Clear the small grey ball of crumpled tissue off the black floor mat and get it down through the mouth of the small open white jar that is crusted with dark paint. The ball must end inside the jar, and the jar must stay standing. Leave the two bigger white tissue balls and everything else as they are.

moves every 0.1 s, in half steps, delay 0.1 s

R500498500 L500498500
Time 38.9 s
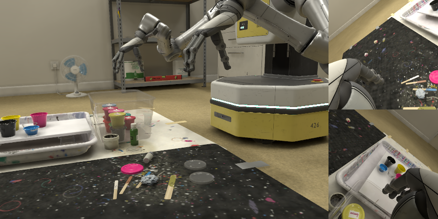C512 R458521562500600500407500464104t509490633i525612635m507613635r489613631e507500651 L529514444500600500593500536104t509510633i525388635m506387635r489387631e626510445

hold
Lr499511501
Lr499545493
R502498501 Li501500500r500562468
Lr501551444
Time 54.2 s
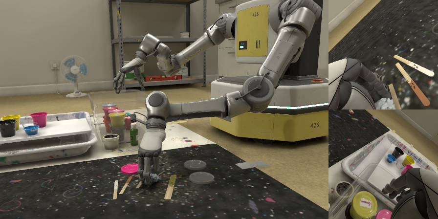C512 R459544562500600500407500463104t509490633i525612635m507613635r489613631e507522651 L484597445500600500517500599039t513480634i526431636m507420636r490456571e576541479

L502496501500498500500t499505500i500481499m500493500
L503496499500492500500t499506500m500491500
L504496500500486500500i500497501m500495500
L506498501500480500500i500501501
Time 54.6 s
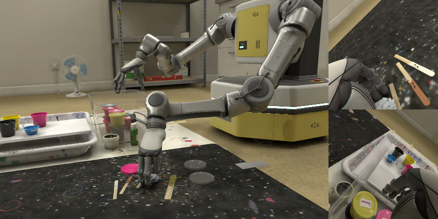C512 R459544562500600500407500464104t509490633i525612635m507613635r489613631e507522651 L484597445500600500514500599055t513484634i526412635m507414636r490456571e576541480

L506498501500478500500m500501500
L506500501500482500500
L504500500500488500500
hold
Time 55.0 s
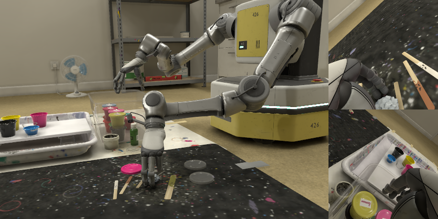C512 R459544562500600500407500463104t509490633i525612635m507613635r489613631e507522651 L485597445500600500499500600057t513485634i526413636m507413636r490456571e573540483

hold
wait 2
L501500503
hold
hold
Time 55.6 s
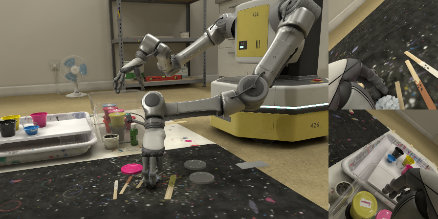C512 R459544562500600500407500463104t509490633i525612635m507613635r489613631e507522651 L485597445500600500498500600057t513485634i526413636m507412636r490456571e573540483

hold
L500500500t501497500i500503500m500504500
Lt501495500i500505500m500505500
Li500505500m500505500
Lt501496500i500506500m500506500
Lt501496500i500506500m500506500
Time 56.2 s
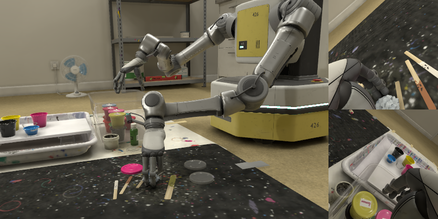C512 R459544562500600500407500463104t509490633i525612635m507613635r489613631e507522651 L485597445500600500498500600049t513481634i526416636m507416636r490456571e573540483

Lt501496500i500507500m500506500
Lt501496500i500507499m500506500
Lt500501500i500508500m500500499
Lt500499499i500502499m500502499
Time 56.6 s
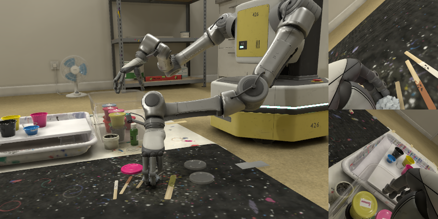C512 R459544562500600500407500463104t509490633i525612635m507613635r489613631e507522651 L485597445500600500498500600041t514479634i526423636m507421636r490456571e573540483

Lt500497499m500502499r500500499
Lr500500498
L500496500
Lr500500498
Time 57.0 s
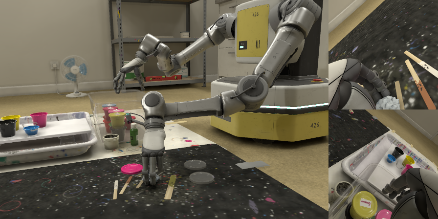C512 R459544562500600500407500463104t509490633i525612635m507613635r489613631e507522651 L485597445500600500498500600041t514479634i526423635m507421635r490456570e573540483

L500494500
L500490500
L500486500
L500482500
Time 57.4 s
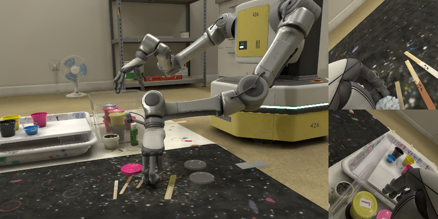C512 R459544562500600500407500463104t509490633i525612635m507613635r489613631e507522651 L485596445500600500498500600040t514479634i526423635m507421635r490456568e573540483

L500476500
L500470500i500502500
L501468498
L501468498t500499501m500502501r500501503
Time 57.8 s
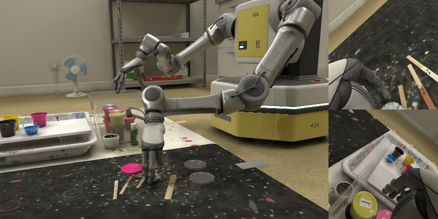C512 R459544562500600500407500463104t509490633i525612635m507613635r489613631e507522651 L485591445500600500498500600037t514477633i526425635m507422635r490456568e573539481

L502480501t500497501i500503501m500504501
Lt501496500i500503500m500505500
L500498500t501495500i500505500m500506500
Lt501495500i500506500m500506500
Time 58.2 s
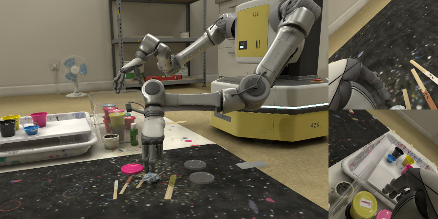C512 R459544562500600500407500463104t509490633i525612635m507613635r489613631e507522651 L485588445500600500498500600031t515474634i526428636m507426636r490457571e573539481

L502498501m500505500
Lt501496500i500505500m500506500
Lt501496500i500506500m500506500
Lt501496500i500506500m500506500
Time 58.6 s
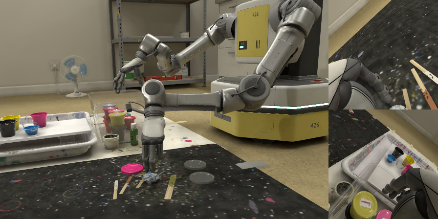C512 R459544562500600500407500463104t509490633i525612635m507613635r489613631e507522651 L486588445500600500498500600017t515468634i526435636m507435636r490457571e573539481

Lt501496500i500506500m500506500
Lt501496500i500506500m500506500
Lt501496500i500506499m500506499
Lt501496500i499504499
